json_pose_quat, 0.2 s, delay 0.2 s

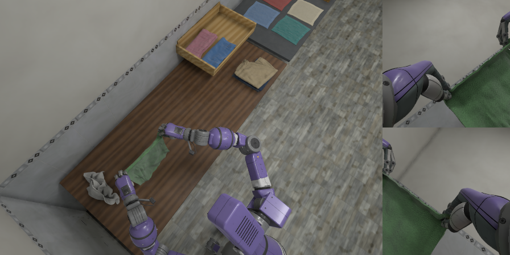R 700 -133 482, 66 27 -71, 65 27 71, 0, tips 13 38 124, 22 48 125, 3 50 126, -13 47 122. L 698 132 482, 65 -27 -71, -66 26 -71, 0, tips 14 -39 125, 22 -49 125, 6 -50 126, -12 -46 122. Base. Camera 312 140 1583, 24 -33 -91, -79 -62 2
{"right": {"position": [0.700, -0.133, 0.482], "rotation": [0.214, 0.513, 0.768, 0.318], "gripper": 0.000, "thumb": [0.013, 0.038, 0.124], "index": [0.022, 0.048, 0.125], "middle": [0.003, 0.050, 0.126], "ring": [-0.013, 0.047, 0.122]}, "left": {"position": [0.698, 0.132, 0.482], "rotation": [0.213, -0.517, 0.766, -0.317], "gripper": 0.000, "thumb": [0.014, -0.039, 0.125], "index": [0.022, -0.049, 0.125], "middle": [0.006, -0.050, 0.126], "ring": [-0.012, -0.046, 0.122]}, "base": [0.000, 0.000, 0.000]}

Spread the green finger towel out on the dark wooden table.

{"right": {"position": [0.700, -0.134, 0.481], "rotation": [0.215, 0.514, 0.768, 0.317], "thumb": [0.019, 0.069, 0.109], "index": [0.018, 0.030, 0.115], "middle": [0.005, 0.040, 0.121]}, "left": {"position": [0.698, 0.133, 0.482], "rotation": [0.214, -0.519, 0.765, -0.316], "thumb": [0.019, -0.074, 0.108], "index": [0.019, -0.030, 0.116], "middle": [0.005, -0.039, 0.120], "ring": [-0.012, -0.047, 0.122]}}
